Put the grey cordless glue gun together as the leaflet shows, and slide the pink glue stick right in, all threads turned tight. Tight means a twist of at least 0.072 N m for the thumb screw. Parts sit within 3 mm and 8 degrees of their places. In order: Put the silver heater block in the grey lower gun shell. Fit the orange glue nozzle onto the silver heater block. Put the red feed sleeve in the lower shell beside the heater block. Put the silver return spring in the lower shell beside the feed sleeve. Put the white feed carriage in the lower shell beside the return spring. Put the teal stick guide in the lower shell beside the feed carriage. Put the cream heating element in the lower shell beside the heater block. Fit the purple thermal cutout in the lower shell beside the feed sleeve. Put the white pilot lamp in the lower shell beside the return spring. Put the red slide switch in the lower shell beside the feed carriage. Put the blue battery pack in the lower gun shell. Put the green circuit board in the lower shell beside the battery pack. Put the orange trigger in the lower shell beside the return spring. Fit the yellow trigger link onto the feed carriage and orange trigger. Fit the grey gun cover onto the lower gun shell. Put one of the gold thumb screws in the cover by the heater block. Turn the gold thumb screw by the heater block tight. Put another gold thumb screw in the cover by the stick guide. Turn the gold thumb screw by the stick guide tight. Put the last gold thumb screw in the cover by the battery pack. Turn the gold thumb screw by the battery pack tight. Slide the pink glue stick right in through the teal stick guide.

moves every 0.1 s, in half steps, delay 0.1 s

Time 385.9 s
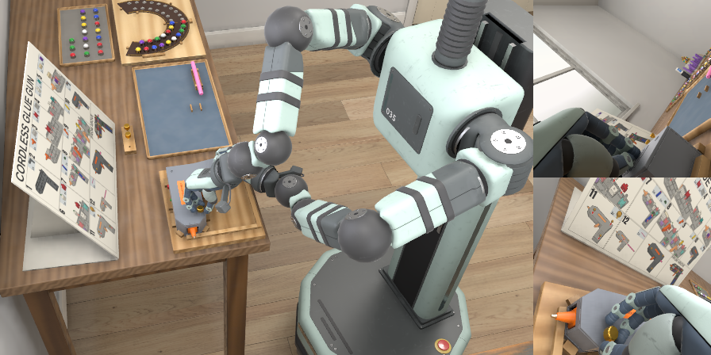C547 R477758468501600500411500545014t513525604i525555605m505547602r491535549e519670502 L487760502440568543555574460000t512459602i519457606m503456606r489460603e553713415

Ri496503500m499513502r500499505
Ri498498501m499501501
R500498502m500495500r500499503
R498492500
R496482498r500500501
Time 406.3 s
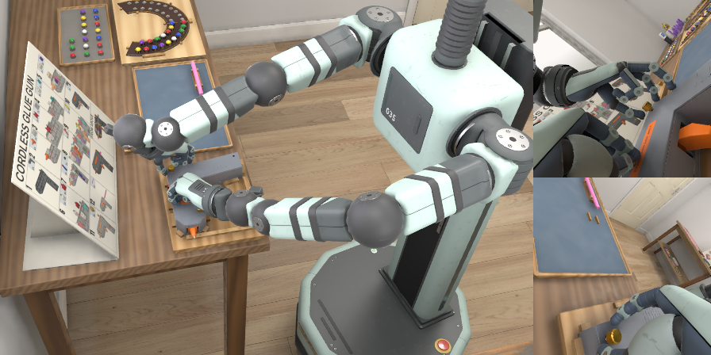C547 R459758496499600500571501571036t514523604i519557604m507586606r492534550e509704504 L467759474458586530569552449000t511460602i518459605m503458605r489458602e554697411

hold
Rr500501499
hold
Rr500501499
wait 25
R500498498500492500500
R498496496500468500500
R498494496500440500500e530444458
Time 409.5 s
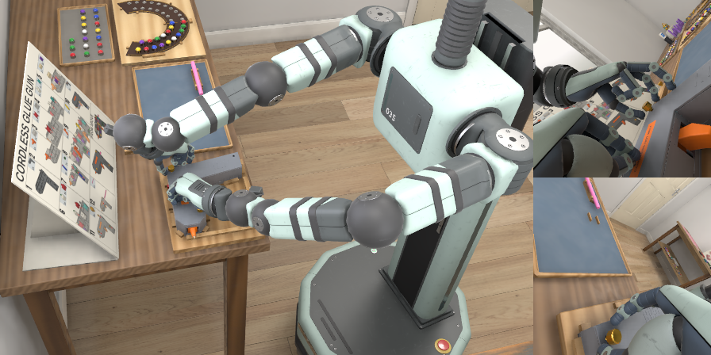C547 R459758496499600500569501572036t514523604i519557604m506586606r492536547e510704504 L467759474458586530569552449000t511460602i518459605m503458605r489458602e554697411

R500494498500412502500
R502496502500394502500t500505499i500495500m500494500
R502500504502386500500t499496501i501503501m500501499r500499504
R500502504502384500500t499498501i501500501m500499499r500498508
R500504504500384500500t499498501m500497500e518402532
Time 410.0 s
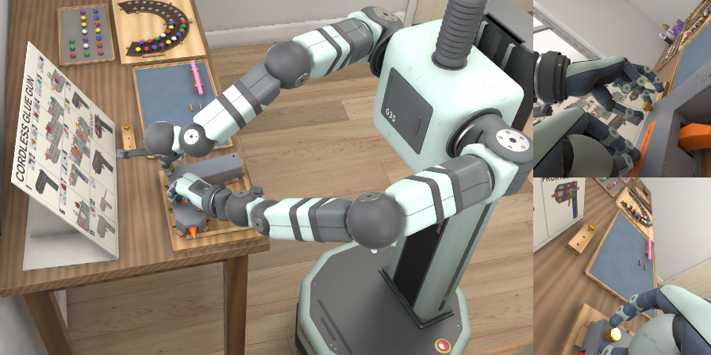C547 R458757495500600499498501600030t514524603i520555605m505579606r492535548e520682495 L467759474458585530569552450000t511460602i518459605m503458605r489458602e554697411

R500502502500384500500m500492500e498414556
R500500502500384502500m500490500
R500502500500382502500m500489500r500500501
R500502500500384500500m500489500
R500502502500386500500m500489500
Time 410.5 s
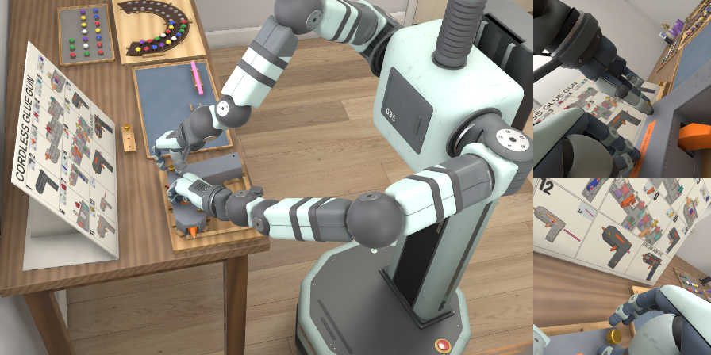C547 R459758495501600500412501548028t513522604i520556605m505570605r492534555e523659506 L467759474458586530569552449000t511460602i518459605m503458605r489458602e554697411

R498502502500384500500m500497500
R498502502500384500500t500505499i499498499m500500499r500500499
R496500502498384500500t500501500i500501500m500498500r499500500
R498500502498384500500t500499500i500501500m500495500
R496500504500384502500
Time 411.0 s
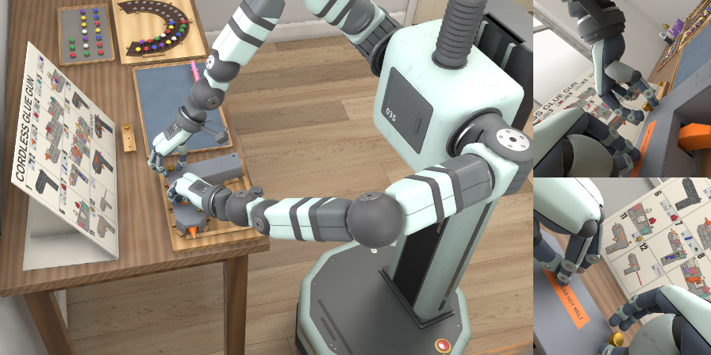C547 R460758495501600501414501449021t513525604i520555605m505562605r492534555e517653526 L467759474458586530569552450000t511460602i518459605m503458605r489458602e554697411

R496500502500382502500t500501500m500500499
R496502502500384500500t501506499i500497500m500499499r501500499
R498502502500384500500t500499500i500501500m500499500r501500500
R498500500500384500500t500503499i500499500m500497500
R500500498500386500500t499498500i500501500m500499500
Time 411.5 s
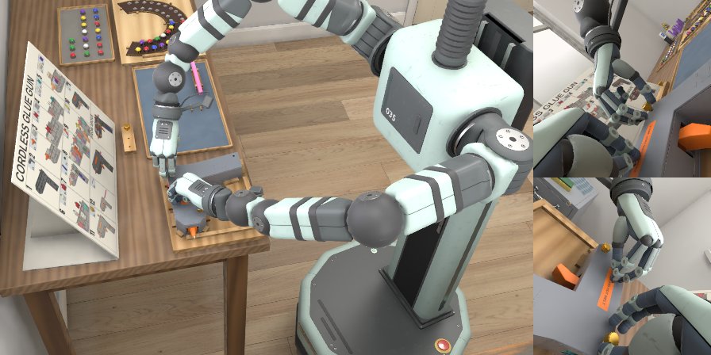C547 R459758495499600501501501400019t513524604i520555605m505558605r492534555e505667538 L467759474458586530569552449000t511460602i518459605m503458605r489458602e554697411

R500500502500392500500m500499500e464628510
R498500506502400502500t499498500i500499500e474620500
R496498508502420500500i500496500m500496500
R500498504500438498500
R504498500500466498500i500496500m500496500
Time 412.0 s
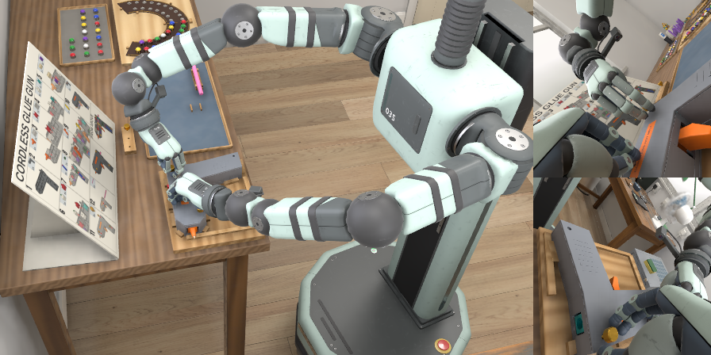C547 R458758495498600500580502440021t513522604i520555605m505555605r492534555e497695538 L467759474458586530569552449000t511460602i518459605m503458605r489458602e554697411

R504498500500490500500i500495500m500496500
R502500500502520502500m500496500
R500502500502546500500i500499500m500496500
R502502498500570500500i500501500m500496501
R502502496498588500500m500496501
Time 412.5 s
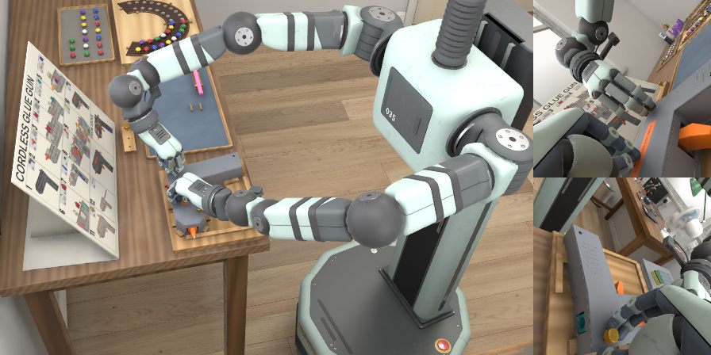C547 R458758496499600501580502440016t512521604i520550606m505549605r492534555e497695538 L467759474458586530569552449000t511460602i518459605m503458605r489458602e554697411

R504498496498600498500t500504499i499497499m500500499
R502498498498608498500t501508499i499494499m500498498r500500498e540382486
R500500502500614500500t501512498i499492498m500497498
R502502502500616500500r500500497
R502504500500616500500t502510498i499495499m500496499
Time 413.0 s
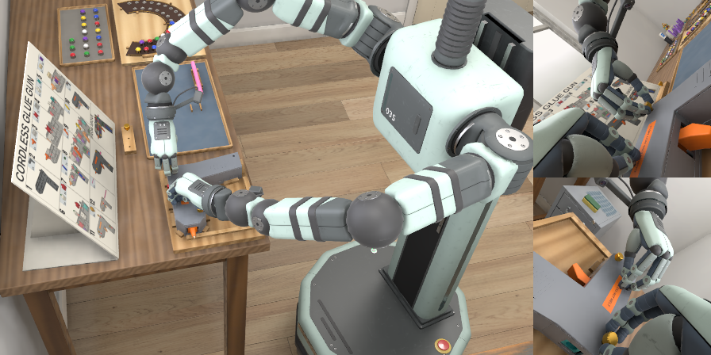C547 R459758495500600501503501400008t512525604i520546605m505546604r492534554e504667537 L467759474458586530569552449000t511460602i518459605m503458605r489458602e554697411

R502504498502614500500m500495498r500500498
R504504498502614500500i499494498m499494497r500500498
R504504496500614498500r500500498
R504504496500616498500t503509498r500500498
R504504496500616500500
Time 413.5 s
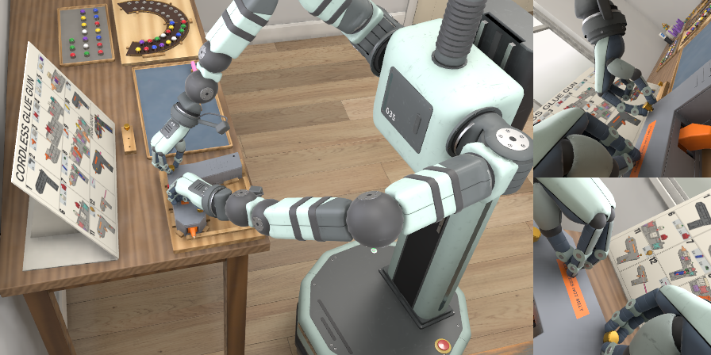C547 R459758496501600501415501448006t511527604i520546605m505546604r492534551e517653525 L467759474458586530569552449000t511460602i518459605m503458605r489458602e554697411

R504504496500614500500i498494498m500495498r500500498
R502504494500616500500
R502504494500618498500
R502504494500618498500t504509497r500501499
R500502494500618500500
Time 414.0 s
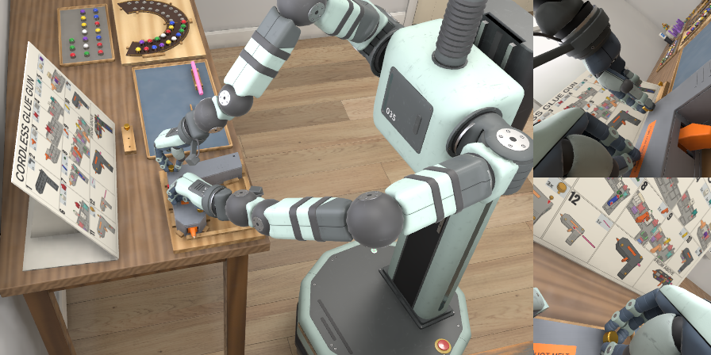C547 R458757497500600500411500546006t511527604i520546605m505545604r492534548e524659506 L467759474458586530569552449000t511460602i518459605m503458605r489458602e554697411

R500502496500616500500
R500502496498616498500
R500502494496614498500t504511497i499495498r499501499
R500502492496612500500e478626486
R500504490496610500500
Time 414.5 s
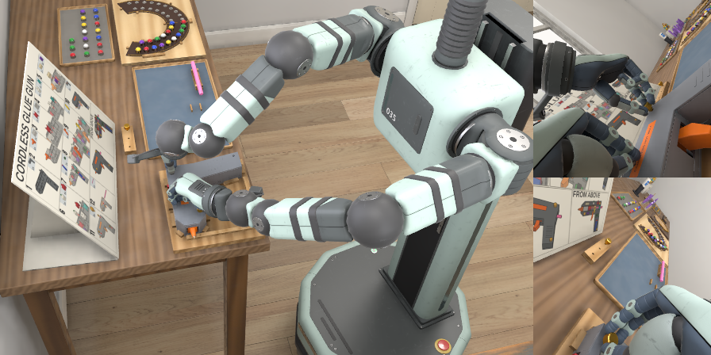C547 R458757497500600500495500600006t511526604i520545605m505545605r492535547e519683495 L467759474458585530569552450000t511460602i518459605m503458605r489458602e554697411

R502504494498602498500
R502504496498582496500t502506498e452568554
R502504496498556496500
R502502496498526498500
Rt501505499
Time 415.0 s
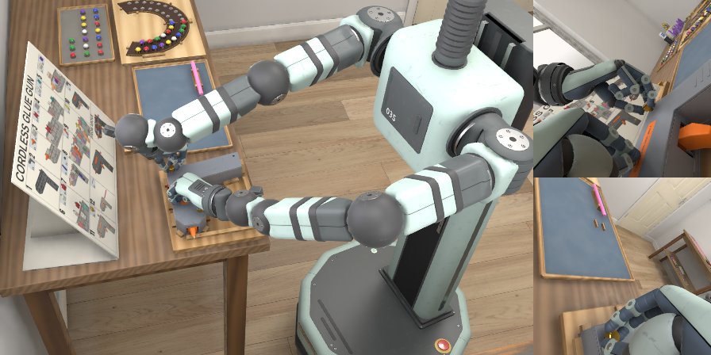C547 R458757496498600500568501574005t513530603i520546605m505549606r491536547e510703504 L467759474458586530569552450000t511460602i518459605m503458605r489458602e554697411

R502504496498500498500
Ri498493497
Rt500505498
R500500500500500500500
hold
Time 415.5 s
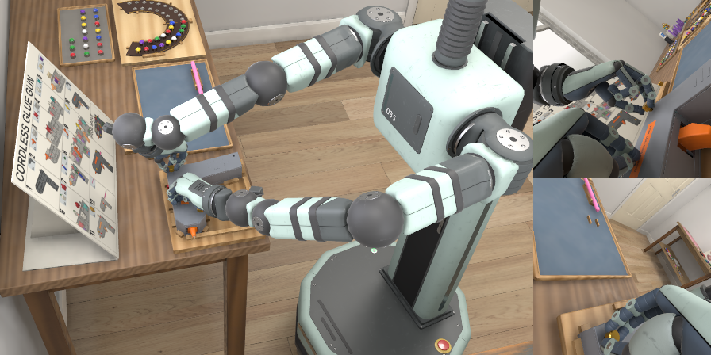C547 R458757496498600500570501571005t513530604i520546605m505549606r491536547e509704504 L467759474458586530569552450000t511460602i518459605m503458605r489458602e554697411

Rt500505499i498494498m500491496
hold
Rt500503499i499496499m500494497
Rt500501499i500499499m500498499
Rt500500499i500500499m500501500
Rt500499500i500501500
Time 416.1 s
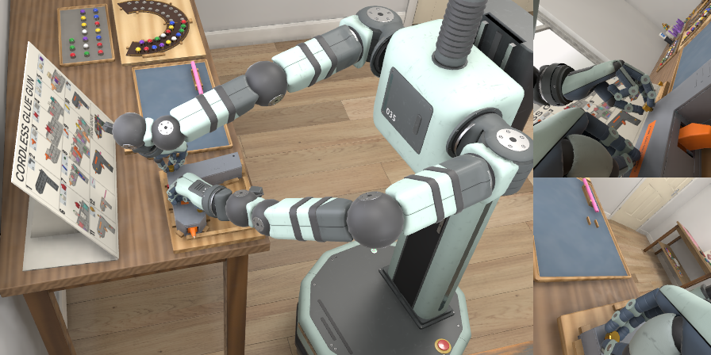C547 R458756496498600501570501571007t513529603i520547605m504551606r491536547e509704504 L467759474458586530569552450000t511460602i518459605m503458605r489458602e554697411

hold
Rt500498500i500500499m500500499
Rt500496500i500503499m500502499
Rt500494501i500509500m500506499r500499503
Ri500510500m501505499r501498505
Ri500506500m501503499r501498507
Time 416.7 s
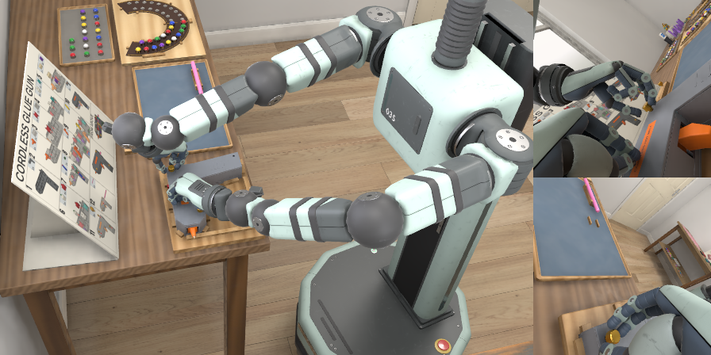C547 R458756496498600501570501571018t512524604i520554605m504556606r491535548e509704504 L467759474458586530569552449000t511460602i518459605m503458605r489458602e554697411

R502502502498492498500i500501500m501500499
R504504500498470498500m500499500r500500503e514468476
R504504496498442498500r500500502
R504502496500412500500
R502500500502394502500
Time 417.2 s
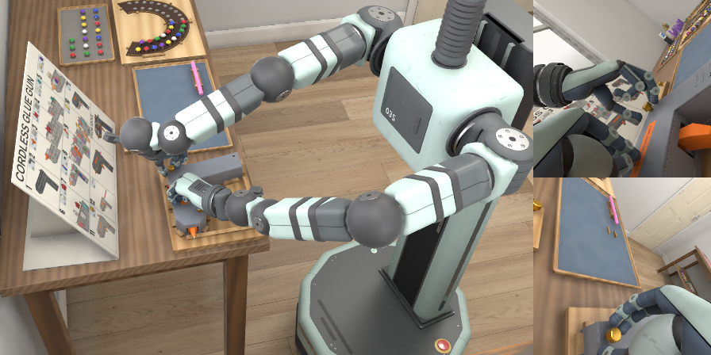C547 R458757495500600499547501588022t512522604i520557605m505557605r492533555e513698500 L467759474458586530569552449000t511460602i518459605m503458605r489458602e554697411

R502498504502386502500
R502500504502384500500
R502504502500384500500e524402524
R500504502500384500500e506416546
R498502502500384500500
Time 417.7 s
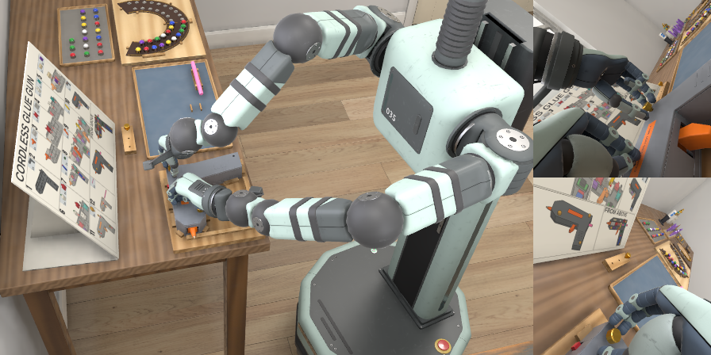C547 R459757495501600499449501586022t512522604i520557605m505557605r492533555e523671497 L467759474458585530569552450000t511460602i518459605m503458605r489458602e554697411

R498502502502382500500e500436556
R500502500500382500500
R500502500500384500500
R500500502498384500500
R500500502498384500500
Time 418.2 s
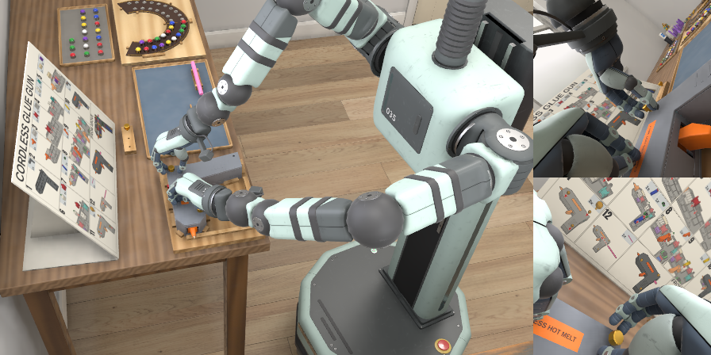C547 R459758495501600501400501499022t512522604i520557605m505557605r492533555e522655512 L467759474458586530569552450000t511460602i518459605m503458605r489458602e554697411

R496500504498384502500
R496500504500384502500
R496500504500384500500
R496500502500384500500
R496502502500384500500
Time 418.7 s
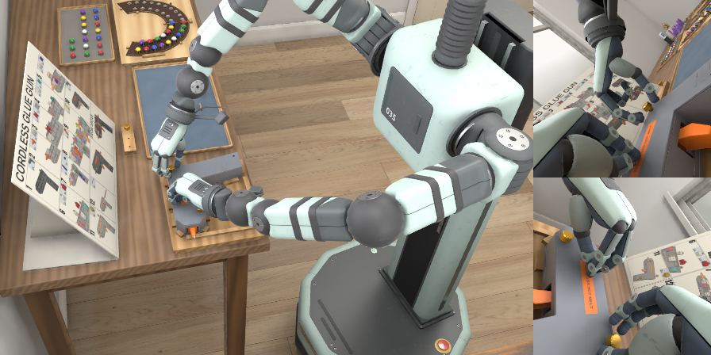C547 R459758495500600501450501413022t512522604i520557605m505557605r492533555e512656533 L467759474458586530569552449000t511460602i518459605m503458605r489458602e554697411

R498502500500384500500
R498502500500386500500
R500500500500390500500
R500500502500396500500
R498500506502402502500e472620504
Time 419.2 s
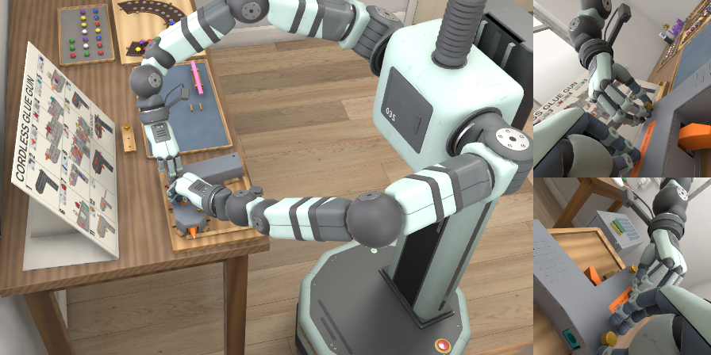C547 R459758495499600500549501413022t512522604i520557605m505557605r492533555e500678538 L467759474458586530569552449000t511460602i518459605m503458605r489458602e554697411

R496500508502418502500t500504500i500497500m500496500
R500496504500432500500t500505500i500496500m500495500
R502498502500456498500i500496500m500495500
Rt500504500i499496500m500495500
R502500500502512500500t500504500i499496500m500495500
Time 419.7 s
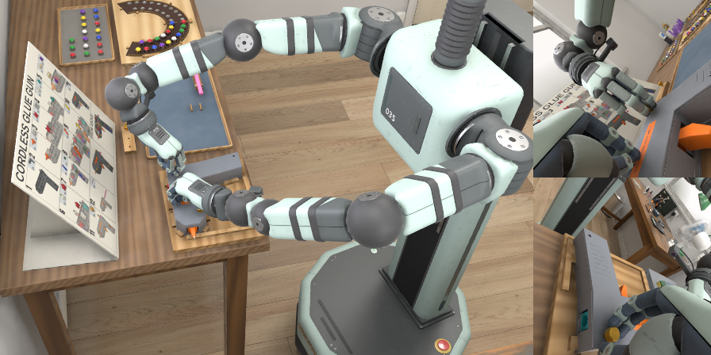C547 R458758496499600500589501455013t512526604i520553605m505552605r492533555e497700535 L467759474458586530569552449000t511460602i518459605m503458605r489458602e554697411

R502500500502540500500t500504500i500497500m500495500
R502500498500564500500t500504500i500501500m500499500
R504500496498582500500t500502499i500498499m500499499
R504500496498596498500t501506498i499496499m500497498r500501499e524384498
R504500496498606498500t502511496i499494498m500495497r500500497
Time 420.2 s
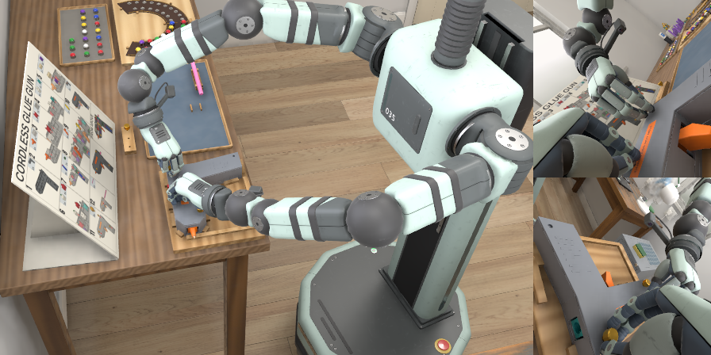C547 R459758495499600501557501418009t511528605i520551605m505548605r492533555e497688539 L467759474458586530569552449000t511460602i518459605m503458605r489458602e554697411

R504502498500614500500t503513496
R504502500500614500500r500500498
R504500498500616500500t506512496r500500498
R504502496502614500500t506511497r500500498
R506502494502614500500t506510497i499496499r500500498
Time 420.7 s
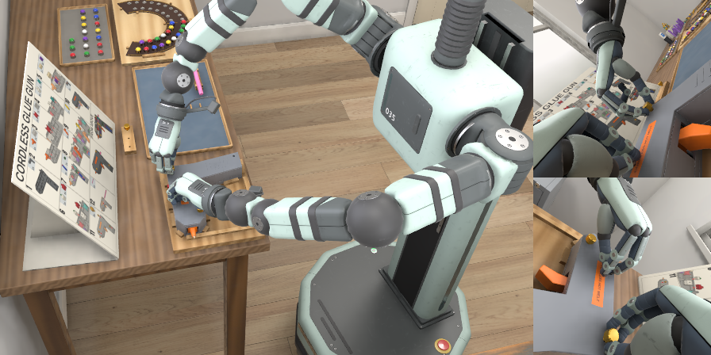C547 R458758496500600501459501409004t509530604i520549605m505545603r492534552e508661535 L467759474458586530569552449000t511460602i518459605m503458605r489458602e554697411

R506502494500614500500i499495499r500500498
R506502492500616500500
R504502492500616500500t506509497m500497499r500501498
R504502492500616500500
R502502492500616500500
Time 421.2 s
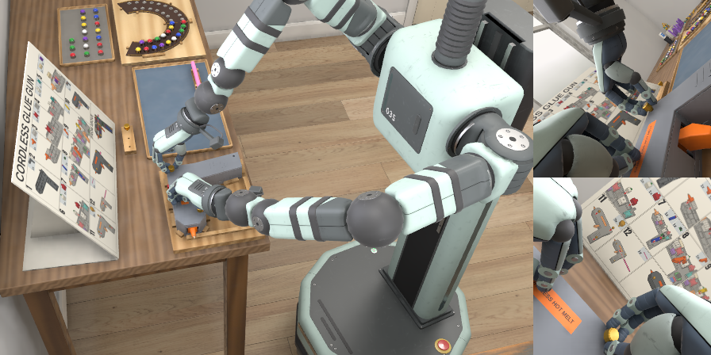C547 R459758497501600500401501489004t509530604i520549605m505545604r492534549e521653518 L467759474458586530569552449000t511460602i518459605m503458605r489458602e554697411

R500502492500616500500e504546440
R500500492500616500500t506510497i499495498r500501499e486560454
R500500492500618500500e480574456
R498500494500618498500
R498500494500618498500
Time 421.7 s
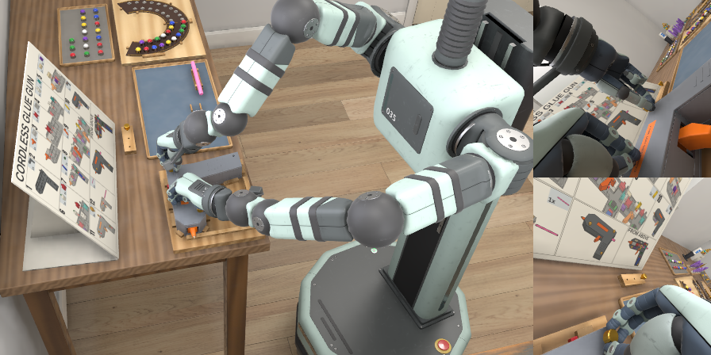C547 R459758497500600500440500580005t509529604i520548605m505545604r492536547e522664504 L467759474458586530569552450000t511460602i518459605m503458605r489458602e554697411

R498500496498610500500t508511497r499501499e488620454
R498500494496606502500e490614470
R498500494496608500500e474610496
R498500494498610498500
R498500496500592498500e452582550
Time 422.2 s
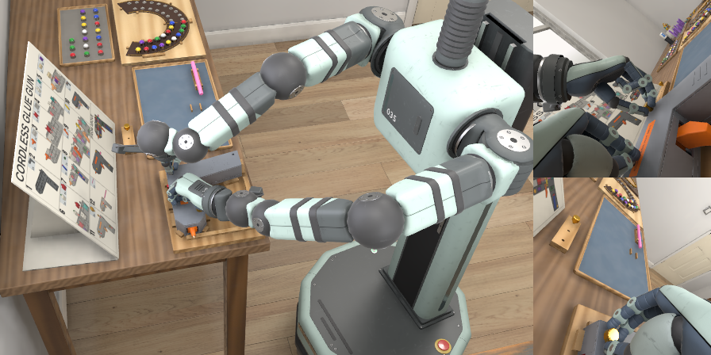C547 R459757495499600499534501594005t510530604i520550605m505546604r491537546e517692495 L467759474458585530569552450000t511459602i518459605m503457606r489458602e554697411

R500500500500566498500
R500500502498538498500t506507498i498492497m499495498e478520532 L502524500
L502524500
R500500502498504500500
hold
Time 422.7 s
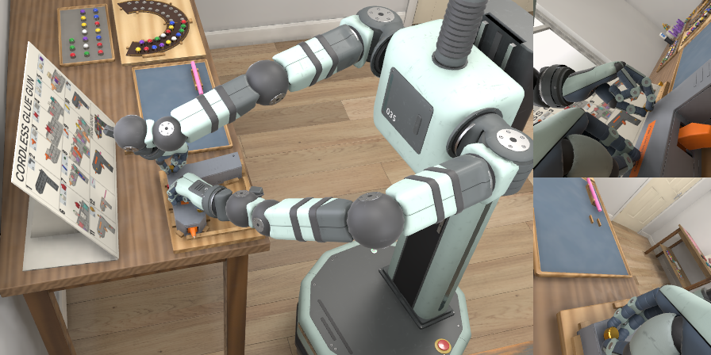C547 R459757495499600500568500573005t512531604i519551605m504546604r491537546e510703503 L467759474458585530569552450000t511459602i518459605m503457605r489458602e554697411

hold
R500500502500500500500
Rt504508497m501497498
hold
hold
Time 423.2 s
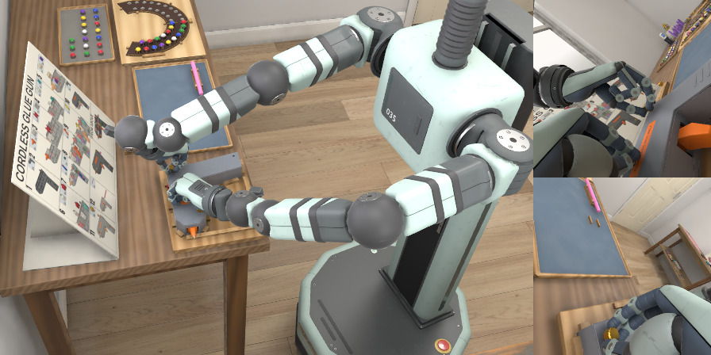C547 R459757495498600501569500573005t512530604i519551605m505545604r491537546e510702503 L467759474458585530569552450000t511459602i518459605m503457605r489458602e554697411

Rt503507498i499493498m500497499
Rt501503499i500497499m500499499
Rt500499500i500501500m499500500
Rm500501500
Ri500501500
R500502502t501499500i500501500m500501500
Rt501497500i500502500m500502499
Rt501494500i500505500m500507499r500499502
Ri500504500m501509500r500499504
Ri500502500m501508501r500499504
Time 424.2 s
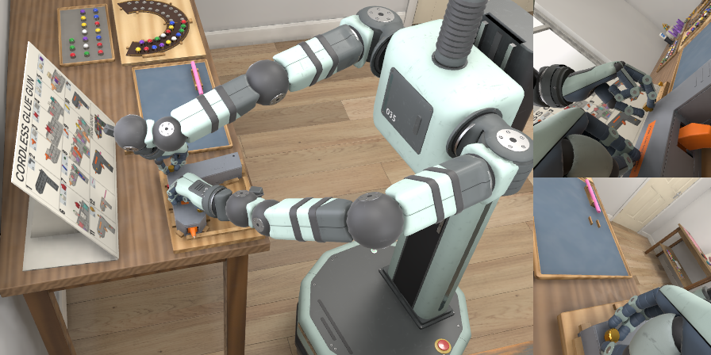C547 R458757495498600501569501572014t512526604i520555605m505551604r491536547e510702503 L467759474458585530569552450000t511459602i518459605m503457605r489458602e554697411

Rm500503501r500499505
R502502502498500498500m500500501r501499504
Rr501499504e498518506
R502500502m500499500e498524506
R502500500498482500500e508500488
